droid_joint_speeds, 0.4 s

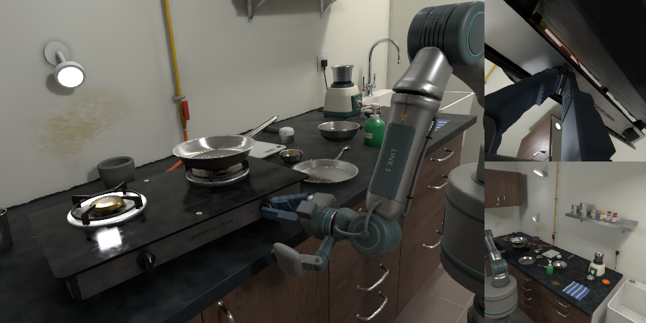R joints -78 54 103 -102 79 129, 387 541 55, 99 6 -9, -9 88 -47, 10. Torso joints 134. Base. Camera -126 1081 435, 70 -64 -32, -69 -71 -9

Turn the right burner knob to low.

[-0.01, -0.03, -0.16, 0.37, -0.09, -1.88, 1.00, 0.000, 0.000, 0.000, 0.000]
